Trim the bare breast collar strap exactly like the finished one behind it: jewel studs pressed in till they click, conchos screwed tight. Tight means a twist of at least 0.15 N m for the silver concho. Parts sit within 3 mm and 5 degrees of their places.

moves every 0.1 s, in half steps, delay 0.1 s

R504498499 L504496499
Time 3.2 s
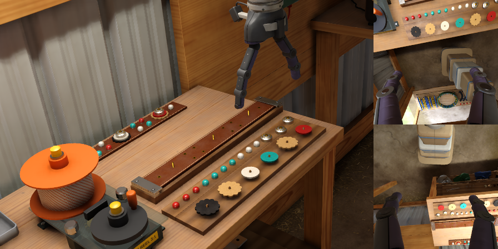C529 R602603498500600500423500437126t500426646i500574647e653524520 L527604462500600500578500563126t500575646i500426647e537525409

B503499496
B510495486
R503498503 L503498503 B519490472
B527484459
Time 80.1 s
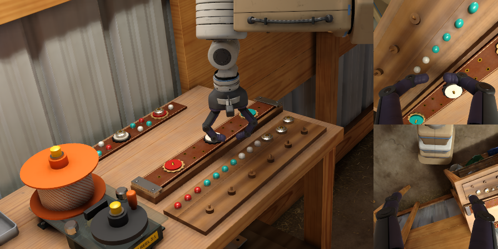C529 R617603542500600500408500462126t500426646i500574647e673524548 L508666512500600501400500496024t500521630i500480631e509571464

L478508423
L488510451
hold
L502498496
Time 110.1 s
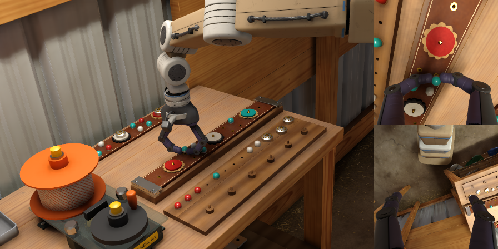C529 R617603542500600500408500462126t500426646i500574647e673524548 L480673518500600500406500533010t500514629i500488630e513577481

Li500507497
Lt500495499i500508497
L504496499t500495498i500509496
L504476499
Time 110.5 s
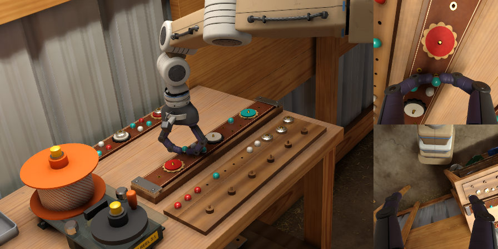C529 R617603542500600500408500462126t500426646i500574647e673524548 L480672518500600500406500534009t500514629i500488629e513576481

L506460497
L506464497i500507497
L504482496t500497500i500504499
Lt500498500i500503500
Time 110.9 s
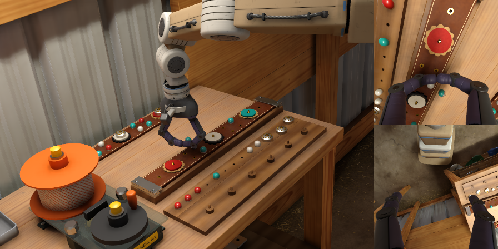C529 R617603542500600500408500462126t500426646i500574647e673524548 L480667518500600500406500534000t500509627i500495627e512573479

L504496499t500498503i500501504
Lt500497502
hold
Lt500499499i500502499
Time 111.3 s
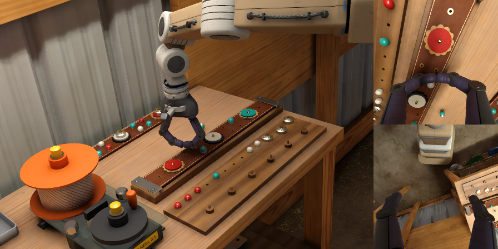C529 R617603542500600500408500462126t500426646i500574647e673524548 L480667518500600500406500534000t500508631i500494631e512573479

Lt500498498i500504497
hold
Li500504499
hold
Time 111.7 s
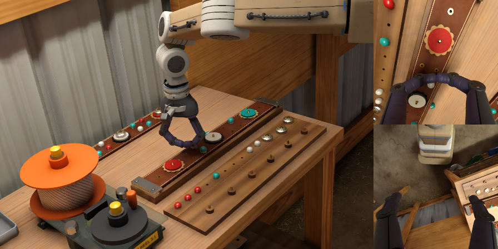C529 R617603542500600500408500462126t500426646i500574647e673524548 L480667518500600500406500534000t500508630i500495630e512573479

Li500503499
L506488500500494500500t500500499i500500499
L507480505500486500500t500507501i500492500
L513480518500468500500t500513500i500485500
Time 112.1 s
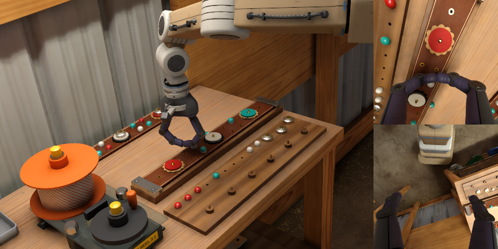C529 R617603542500600500408500462126t500426646i500574647e673524548 L481666518500600500404500530000t500510630i500494630e512573479

L520486531500448500500t500513501i500485500
L526494544500436500500t500508500
L531496558499434501500i500495500
L537498564499434501500
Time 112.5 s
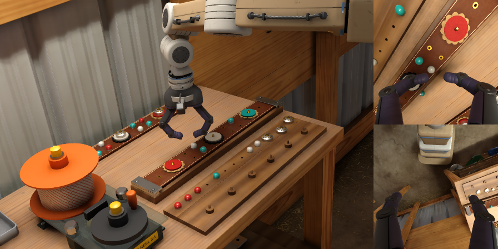C529 R617603542500600500408500462126t500426646i500574647e673524548 L485665527500600500401500489026t500522631i500479630e515574487

L538498565500432500500
L537500564501432501500
L537506561501432501500e563528583
L533516554500440500500e574536584
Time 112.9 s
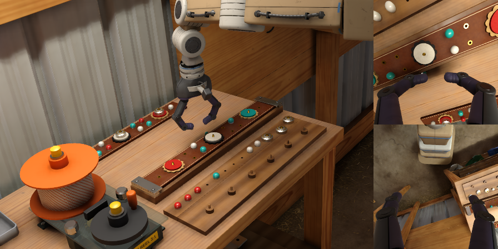C529 R617603542500600500408500462126t500426646i500574647e673523548 L492666541500600500417500444027t500523630i500479630e525579502

L525524542501452501500e571544568
L517518525500470503500
hold
hold
